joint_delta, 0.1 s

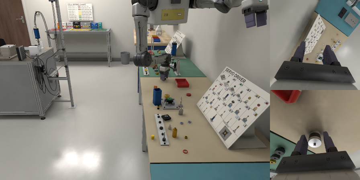R joints 14 9 -113 99 9 -85 88, 3 32 28, 0 0 -100, 40 -92 0, 49. L joints 86 -13 -54 35 44 -90 32, 713 -75 538, 36 -3 -93, -13 -99 -2, 55. Torso joints 586. Base. Camera 1199 -976 633, -78 47 -42, 51 86 0

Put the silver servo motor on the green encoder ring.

R500500500500500500500476 B500500500
